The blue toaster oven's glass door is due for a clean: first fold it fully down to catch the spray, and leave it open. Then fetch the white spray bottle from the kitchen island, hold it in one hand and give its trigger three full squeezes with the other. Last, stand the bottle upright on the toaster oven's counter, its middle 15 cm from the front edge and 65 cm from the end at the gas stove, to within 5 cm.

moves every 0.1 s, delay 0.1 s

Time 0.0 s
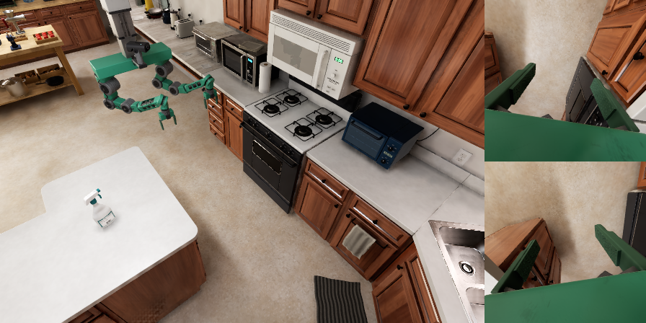C546 R352835674500600500579500561104e268804704 L433835749500600500579500561104e350808780

hold
R500497500 L500497500
R500490500e500490500 L500490500e500490500
R500481500e500482500 L500482500e500482500
R500475500e500476500 L500475500e500477500
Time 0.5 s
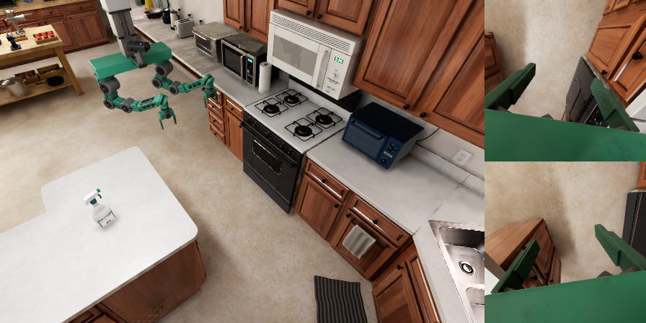C546 R352832674500600500579500561104e268803704 L433832749500600500579500561104e351807780

R500474500e501475500 L500474500e500476500
R500476500e500476500 L500476500e500476500
R500483500e500481500 L500483500e500481500
L500492500
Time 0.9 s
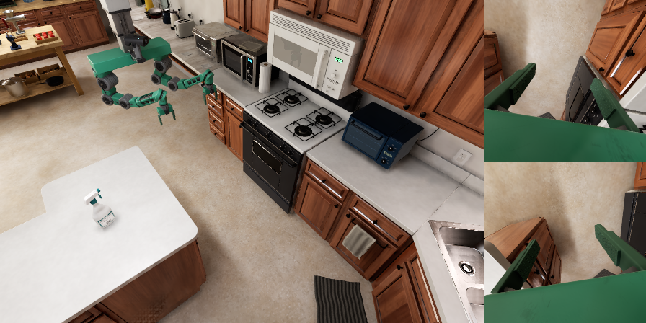C546 R352822674500600500579500561104e268793704 L433823749501600500579500561104e351797780

R500499500
hold
hold
hold
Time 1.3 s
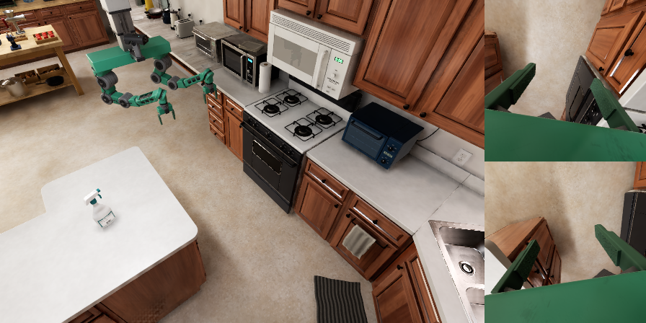C546 R352822674500600500579500561104e268791704 L433822749500600500579500561104e350795780

hold
R500500499
R499500496499500500500
R498500490497499500500
R497500483495499500500
R496501476493498501500
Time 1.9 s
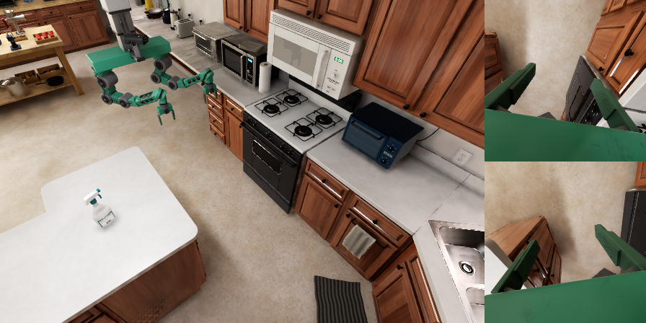C546 R352821672500600498579501561104e268791704 L433822749500600500579500561104e350795780

R494500469492498501500
R492499463490497501500
R490498456487497502500e498500496
R487497450485497503500e498498496
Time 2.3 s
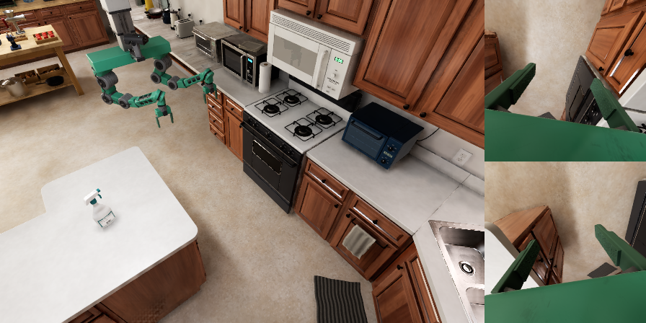C546 R349821661499599488577508563104e268792702 L433822749500600500579500561104e351795780

R485494444484496504500
R481492439482495505500
R478488434481495507500
R474484432480495508500
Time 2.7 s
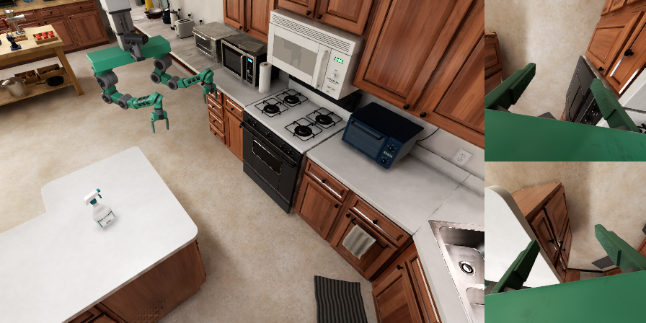C546 R344820639495594467573526564104e267792700 L433822749501600500579500561104e350795780

R470479428478495510500e496503493
R467474427477494512500e494502493
R463470427476494515500e494502492
R460464427476494517500e494503492
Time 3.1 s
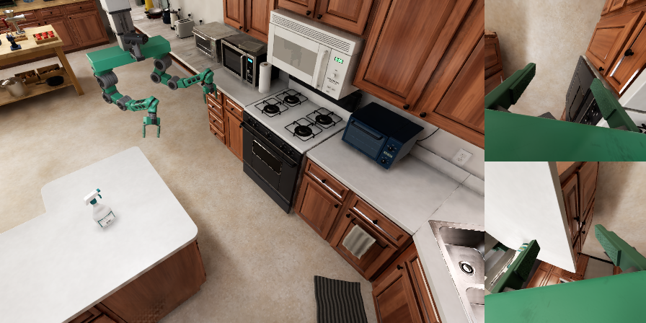C546 R332812611487580441563552557104e266793697 L433822749500600500579500561104e350794780

R457458430476493520500
R455453433476493522500
R454450437476494525500
R454446442477495528500
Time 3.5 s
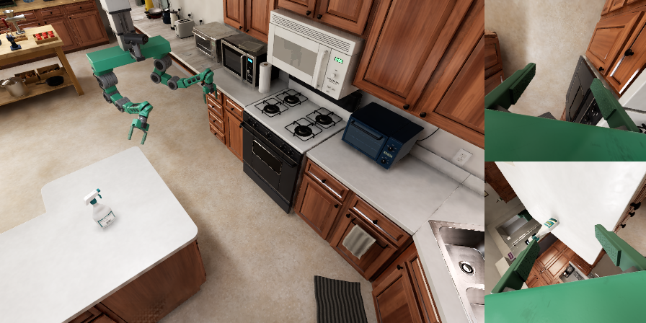C546 R316796582477552418540582541104e263795693 L433822749500600500579500561104e350795780

R455443448478495531500
R457442453479495533500
R460444459480496536500
R464445465482496538500
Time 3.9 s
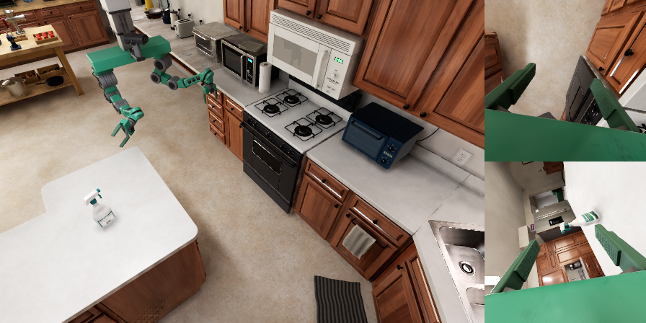C546 R298775561469514406501599515104e260797689 L433822749500600500579500561104e350795780

R468449470484497540500
R472454475485498541500
R477460478487498541500
R483465481489497539500
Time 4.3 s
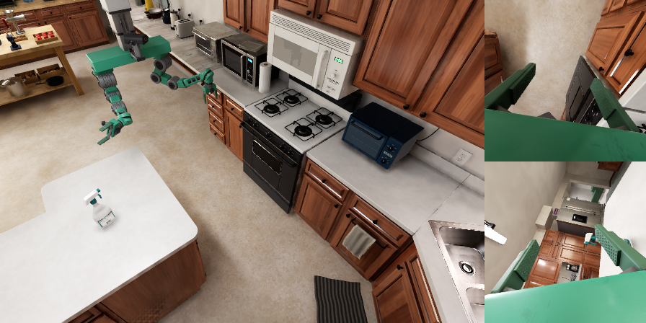C546 R285754548476478406450586492104e256798686 L433822749500600500579500561104e350795780

R486469484491496536500
R488475486492495533500
R489482488494494532500
R491488491495494532500
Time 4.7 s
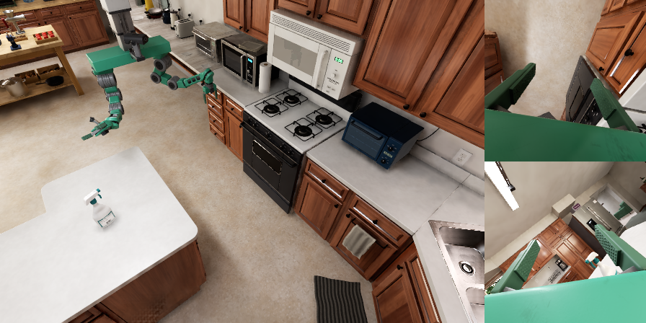C546 R279742541497458409415549480104e250799683 L433822749500600500579500561104e350795780

R494492494495495533500
R500497496495495534500e489503491
R504501497496495536500e490499492
R505505500496495536500e490496493
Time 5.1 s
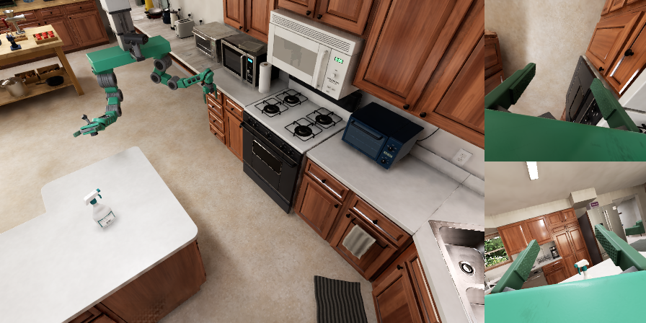C546 R276739538524457413404505471104e246800680 L433822749500600500579500561104e350795780

R503512501496495537500
R501516502496495536500
R497520503496495534500
R493523504497495533500
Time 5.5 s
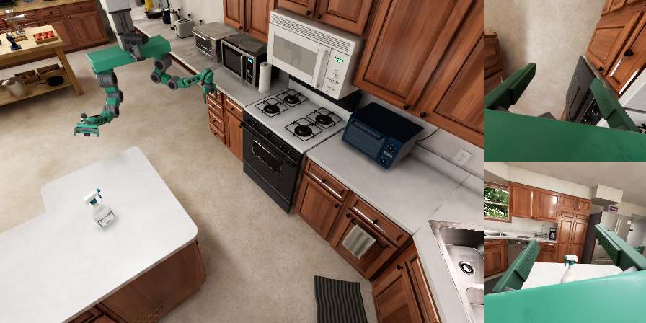C546 R278742538548470418416457467104e242799677 L433822749500600500579500561104e350795780

R489526505498494533500
R486528506498494532500
R484529507499495530500
R481530508499495528500
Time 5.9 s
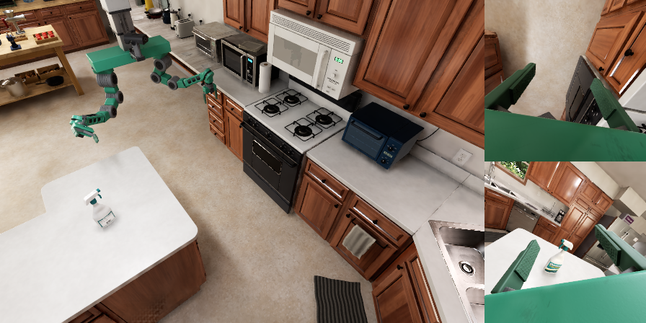C546 R274752540563492423446424464104e238798674 L433822749500600500579500561104e350795780

R478528509500495527500e490498495
R476528508500495525500e490499495
R475527509500495524500e491498496
R475526509501495522500e492497497
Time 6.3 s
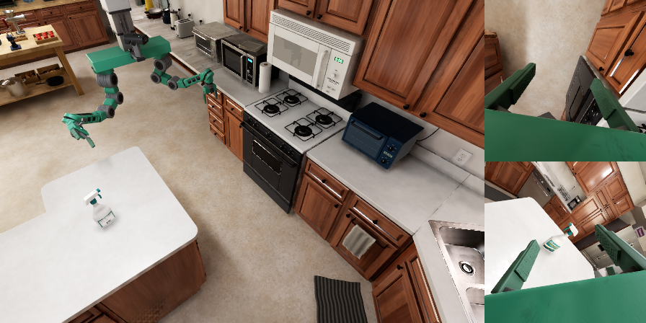C546 R265764543567515427480409463104e234797673 L433822749500600500579500561104e351795780

R475523510501495520500e492497495
R476521509502495518500e493498496
R476518509502496517500e493497497
R478515508501496515500e494498497 Le500499500
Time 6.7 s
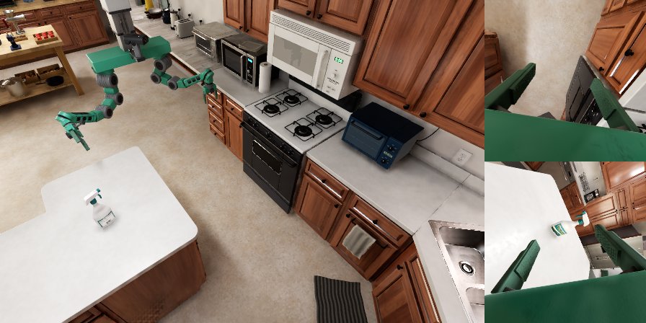C546 R255773547564535432509408462104e231796672 L433822749500600500579500561104e351795780

R480513508501497513500
R482512507502497511500
R485508506501498509500
R488507504501498507500
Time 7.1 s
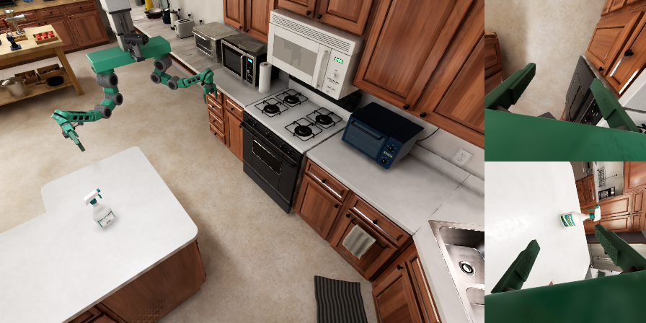C546 R247779550560547435528412461104e229796671 L433822749500600500579500561104e350795780

R491505503501499505500
R495503502501499503500
hold
hold
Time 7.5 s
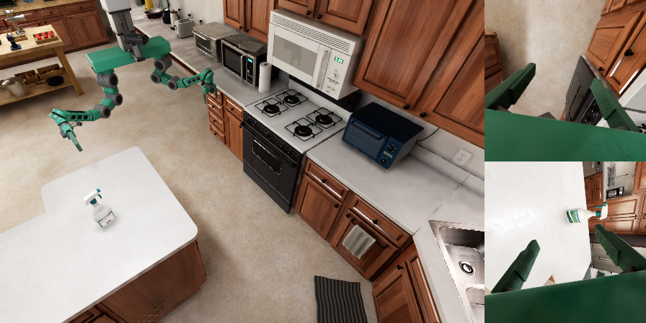C546 R243781552557553437535415461104e228795671 L433822749500600500579500561104e350795780

hold
R500500500
B503499503
B508498507
B513496512
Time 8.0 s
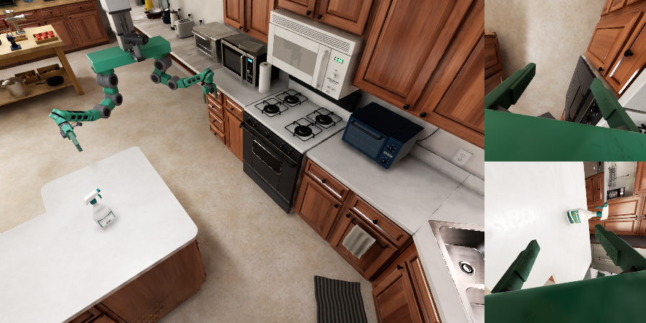C546 R244781551558553438536415461104e228795670 L433822750500600500579500561104e350795779

B518494516
B522493520
B527492525
B532491529
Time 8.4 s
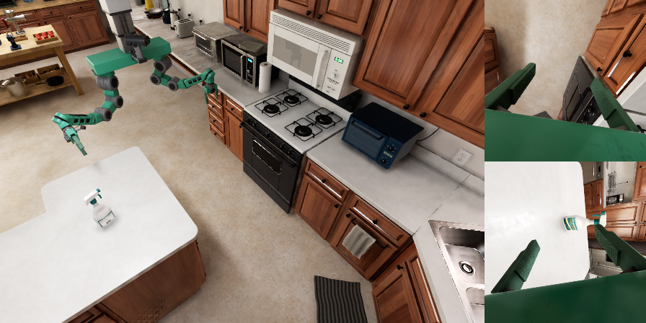C546 R257781541561553441538415463104e234795661 L436822749500600500576500565104e352795775

B536490533
B540489537
B544487541
B548486544
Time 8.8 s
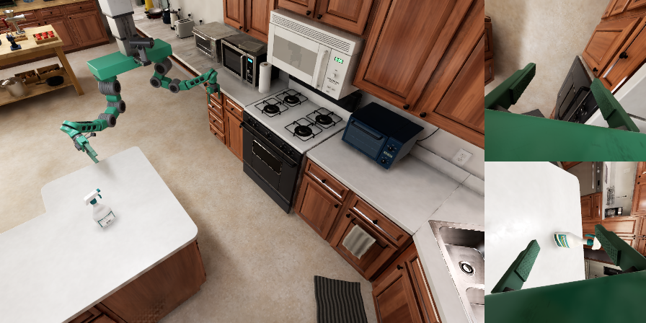C546 R285781524566553447541415467104e249795642 L441822749500600500569500573104e355795767

B552486547
B556485550
B559484553
B562484556
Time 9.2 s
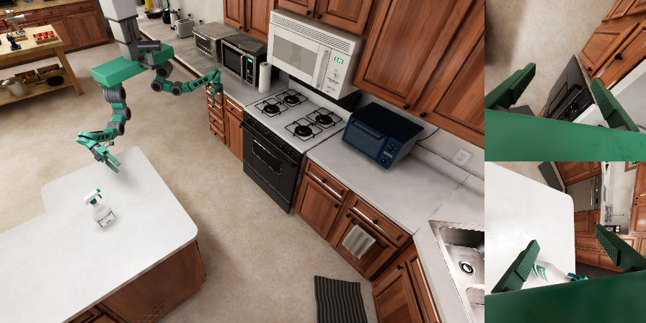C546 R327781505573553457545415473104e273795617 L450821750501600500558500582104e361795756

B564483559
B566483560
B568482562
B570482564
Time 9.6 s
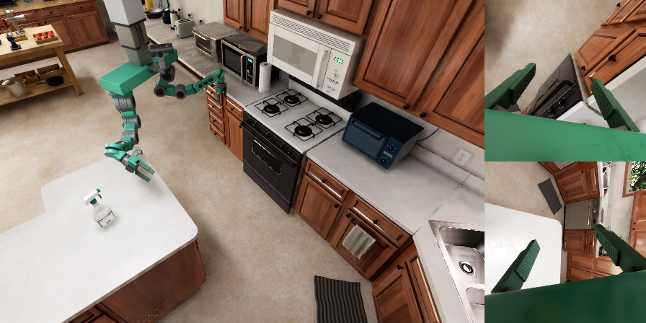C546 R381781490580553471550415481104e308795591 L459822752501600500542500591104e371795743

B572482565
B574481567
B574481567
B574481568
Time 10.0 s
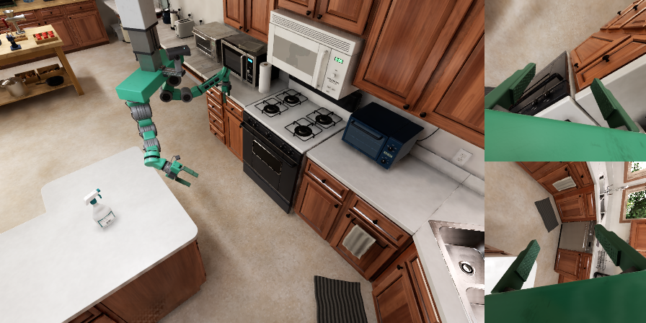C546 R444781484584553487552415491104e352795570 L469822757501600500524500597104e384795731

B574482567
B574481567
B573481566
B572481566
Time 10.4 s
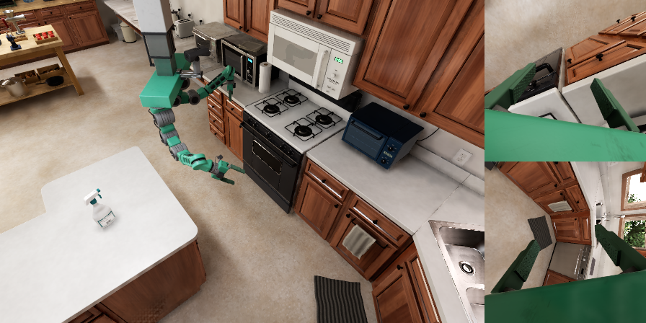C546 R507781491585553504553415502104e401795557 L478821764501600500504500600104e400795721

B571482565
B571482564
B569483562
B565483559
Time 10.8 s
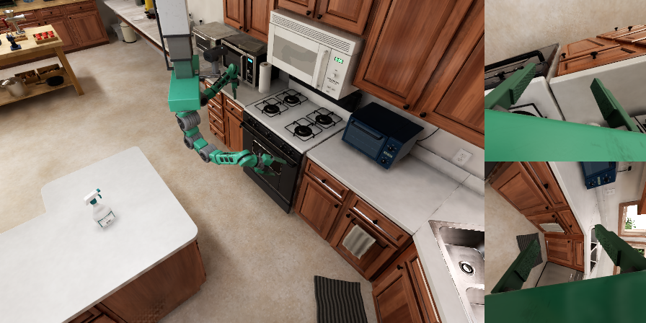C546 R566781510583553520552415512104e449795554 L486822772501600500485500599104e417795715

B562483557
B560484554
B557485552
B554486549
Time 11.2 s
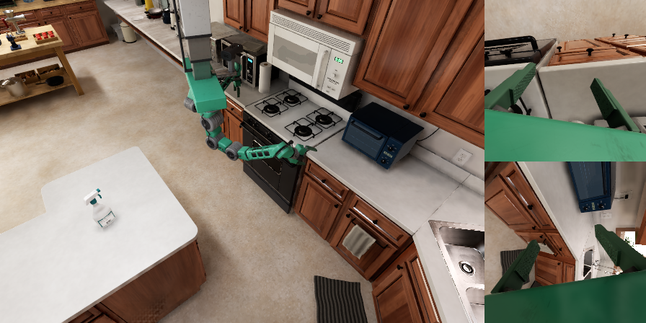C546 R613781535578553533549415520104e492795560 L490822780501600500469500595104e432795713

B551486547
B546487542
B543488539
B538489535
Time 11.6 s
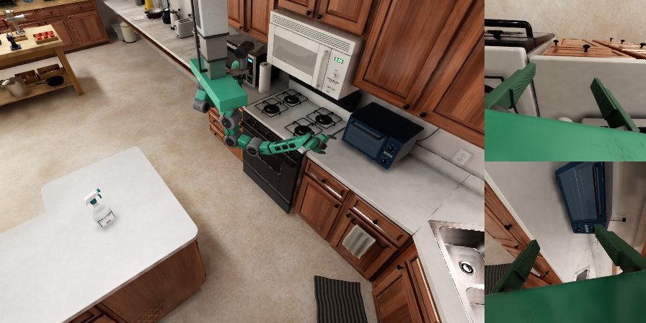C546 R648781561573553543546415527104e525795569 L493822787500600500456500590104e445795713

B533490531
B529491527
B525492523
B520494518
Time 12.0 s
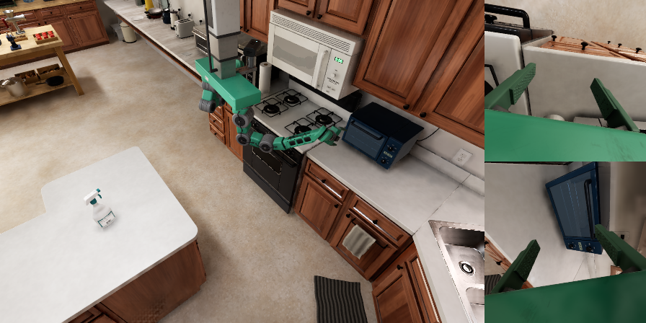C546 R669781581569553550543415531104e547795578 L495822792500600500449500586104e454795714

B516496514
B511497510
hold
hold
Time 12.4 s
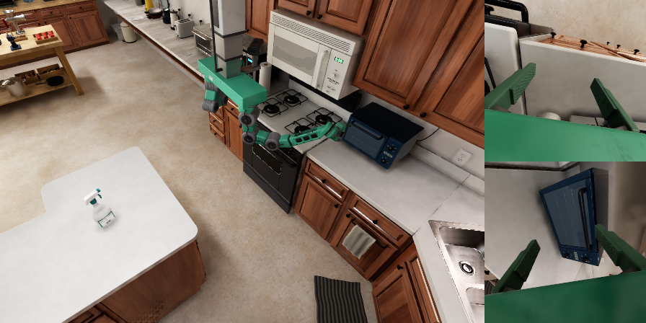C546 R677781590567553552542415532104e557795584 L495821794500600501445500584104e458795715

hold
hold
hold
hold
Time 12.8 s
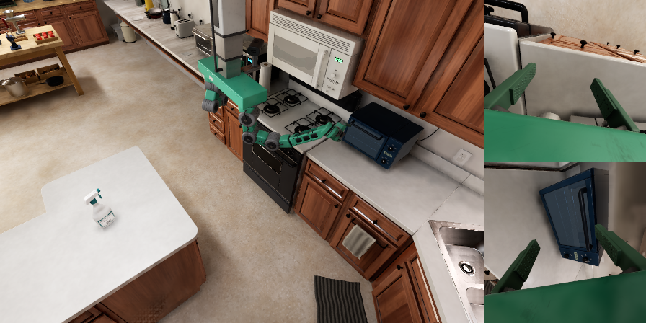C546 R677781590567553552542415532104e557795584 L495822794500600500445500584104e458795715

hold
R507501503499500501460
R515502505499500502460
R525503509498500503460
R531504510497501503500
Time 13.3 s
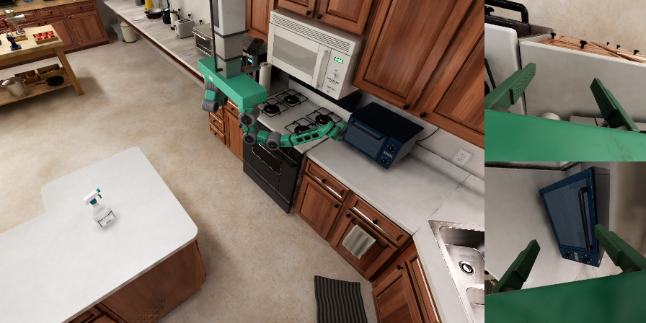C546 R680781591566554552543416533104e560793584 L495822794500600500445500584104e458795715

R535504512497501503460
R536504511497501503460
R535504511497501504460
R535505511496501504460
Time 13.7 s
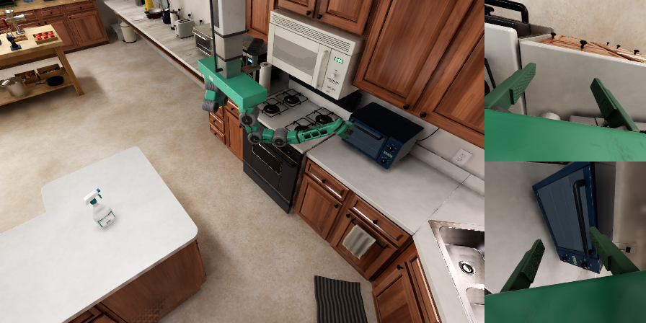C546 R693783595564559550547419536078e570786585 L495822794500600500445500584104e458795715

R535505512496501504500
R535506512497501503500
R533508513498501503500
R530512513498501502500
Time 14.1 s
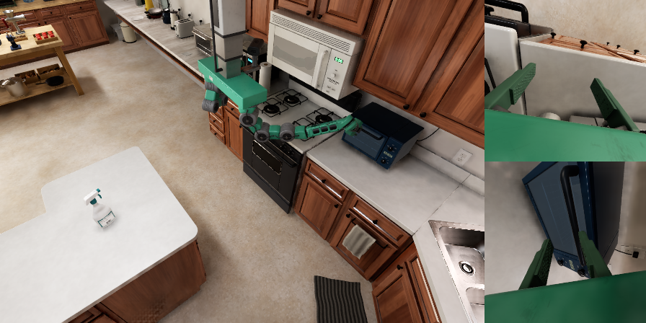C546 R707785600560565546552424539042e581775587 L495822794500600500445500584104e458795715

R524515513
R520517512
R514514509
R510510506
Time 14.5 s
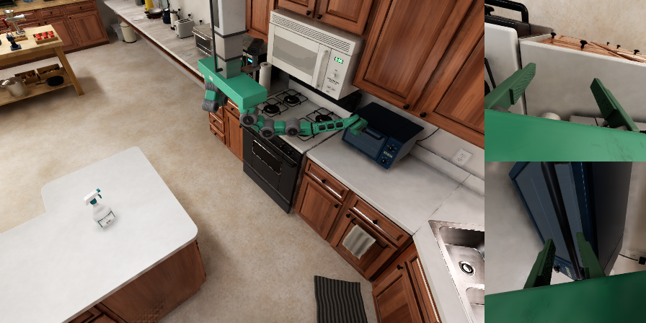C546 R717791605559567545553426540038e588768589 L495822794500600500445500584104e458795715

R505505503
hold
hold
R500499500500500500470
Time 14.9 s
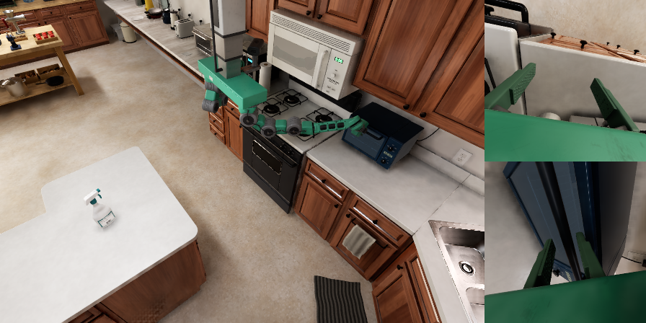C546 R719794607560567545553425540038e589767590 L495822794500600500445500584104e458795715

hold
hold
hold
hold
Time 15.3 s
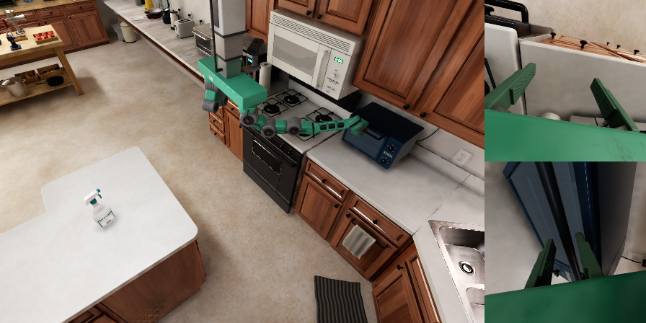C546 R719793607560567545553426540033e589767590 L495822794500600500445500584104e458795715

hold
hold
hold
hold
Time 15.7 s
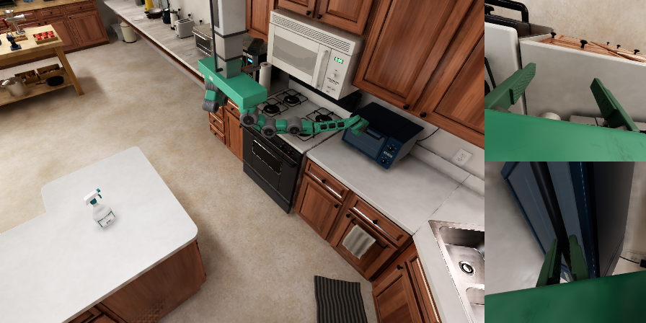C546 R720792607560566545553425540016e589766590 L495821794500600500445500584104e458795715

hold
hold
hold
R494504495
R490504492500500500500
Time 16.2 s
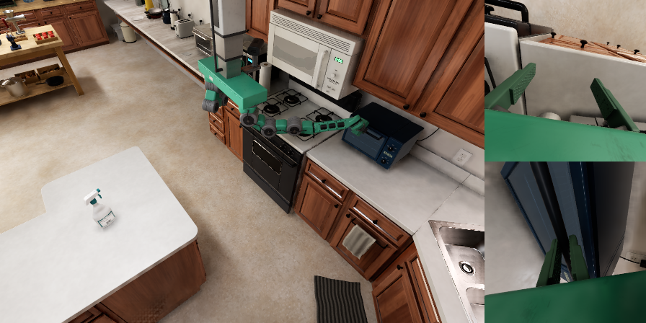C546 R720792607560566545553425540015e589766590 L495821794500600500445500584104e458795715

R484506489500500500500
R479508485501500499500
R474512481501500499500
R472516479502500499500
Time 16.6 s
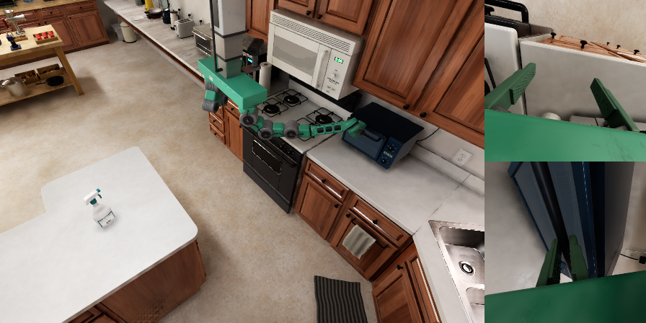C546 R715794603562564546550423539015e585773588 L495822794500600500445500584104e458795715

R469521477502500499500
R468525477502500499500
R470529479502500499500
R473532481502500499500
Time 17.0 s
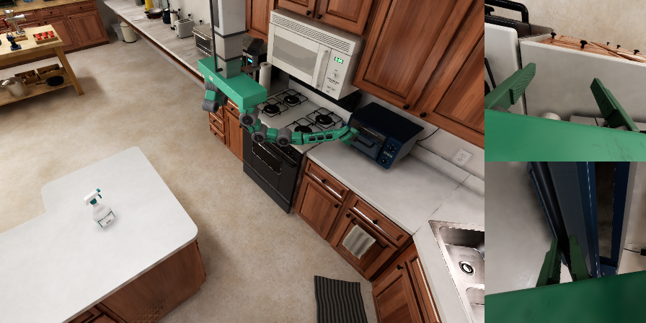C546 R703801595565559548547419536016e575786585 L495822794500600500445500584104e458795715

R475536482502500498500
R477538484502500498500
R479541486502500498500
R482541488502500498500
